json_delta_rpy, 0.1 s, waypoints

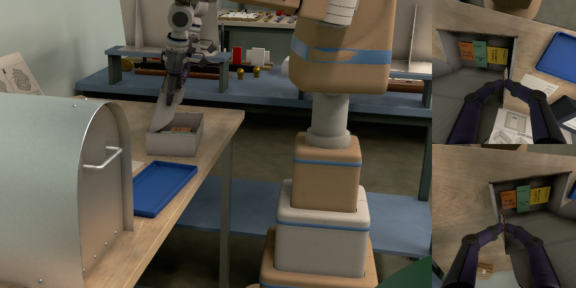R 448 -90 157, 16 14 -98, 8 99 15, 0, tips 0 -7 145, 0 7 146. L 437 98 158, 17 -12 -98, -19 97 -15, 0, tips 0 7 145, 0 -7 146. Base. Camera 68 1610 580, 15 -93 -33, -99 -16 2

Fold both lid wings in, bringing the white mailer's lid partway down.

{"right": {"position": {"x": -26.3, "y": -2.3, "z": -30.4}, "rotation": {"roll": 1.0, "pitch": -19.5, "yaw": 0.8}, "thumb": {"thumb_x": 0.0, "thumb_y": 13.5, "thumb_z": -6.8}, "index": {"index_x": 0.0, "index_y": -20.5, "index_z": -11.5}}, "left": {"position": {"x": -25.6, "y": -1.9, "z": -31.5}, "rotation": {"roll": 1.6, "pitch": -19.3, "yaw": -1.3}, "thumb": {"thumb_x": 0.0, "thumb_y": -13.1, "thumb_z": -6.5}, "index": {"index_x": 0.0, "index_y": 19.8, "index_z": -10.6}}, "base": {"forward": 0.0, "left": 0.0, "turn_left": 0.1}}
